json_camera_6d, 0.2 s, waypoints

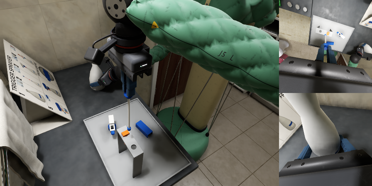R -238 -73 999, -79 16 60, 38 -63 68, 82. L -27 -9 448, -4 72 69, -55 -59 59, 11. Camera 693, 4 -72 -69
{"right": {"position": [-0.238, -0.073, 0.999], "rotation": [-0.488, -0.758, -0.433, 0.381, -0.632, 0.675], "gripper": 0.082}, "left": {"position": [-0.027, -0.009, 0.448], "rotation": [-0.833, 0.360, -0.421, -0.553, -0.590, 0.589], "gripper": 0.011}}

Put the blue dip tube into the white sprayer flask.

{"right": {"position": [-0.240, -0.071, 1.001], "rotation": [-0.502, -0.742, -0.444, 0.344, -0.642, 0.685], "gripper": 0.072}, "left": {"position": [-0.077, -0.096, 0.518], "rotation": [-0.832, 0.362, -0.420, -0.553, -0.592, 0.586], "gripper": 0.000}}
